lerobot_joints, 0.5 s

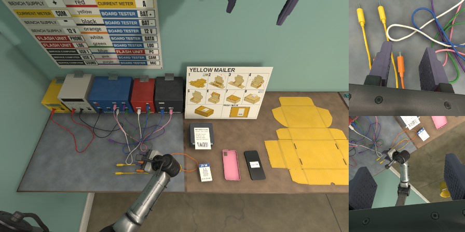R joints 126 -8 -125 38 -39 98 -142, 613 25 643, 0 0 -100, 0 -100 0, 94. L joints -10 -11 -11 99 -69 -103 -83, 312 249 65, -10 84 -53, 99 11 -1, 40. Torso joints 492. Base. Camera 219 28 823, 43 21 -88, 43 -90 0
{"right_j1.pos": 125.6, "right_j2.pos": -8.1, "right_j3.pos": -124.7, "right_j4.pos": 37.6, "right_j5.pos": -38.8, "right_j6.pos": 97.6, "right_j7.pos": -142.1, "right_grip.pos": 100, "left_j1.pos": -9.7, "left_j2.pos": -10.5, "left_j3.pos": -10.7, "left_j4.pos": 98.6, "left_j5.pos": -69.2, "left_j6.pos": -103.3, "left_j7.pos": -82.8, "left_grip.pos": 42, "t1.pos": 491.7, "forward.pos": 0.0, "left.pos": 0.0, "turn_left.pos": 0.0}

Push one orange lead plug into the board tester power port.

{"right_j1.pos": 125.6, "right_j2.pos": -8.1, "right_j3.pos": -124.7, "right_j4.pos": 37.6, "right_j5.pos": -38.8, "right_j6.pos": 97.6, "right_j7.pos": -142.1, "right_grip.pos": 100, "left_j1.pos": -9.5, "left_j2.pos": -10.8, "left_j3.pos": -10.2, "left_j4.pos": 96.8, "left_j5.pos": -69.1, "left_j6.pos": -103.1, "left_j7.pos": -80.9, "left_grip.pos": 26, "t1.pos": 491.7, "forward.pos": 0.0, "left.pos": 0.0, "turn_left.pos": 0.0}
